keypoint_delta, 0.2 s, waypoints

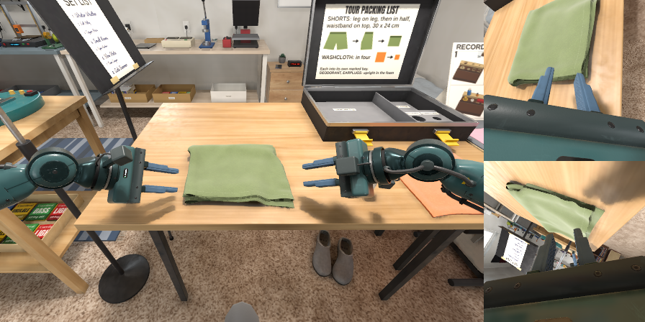R 156 326 364, -71 55 44, -1 61 -79, 30. L -164 339 361, 71 55 44, 0 62 -79, 33. Base. Head 0 38. Camera 1188, 0 62 79, 100 0 0

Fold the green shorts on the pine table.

R503491492500496507500505495 L503488498496503508476501525 E505498
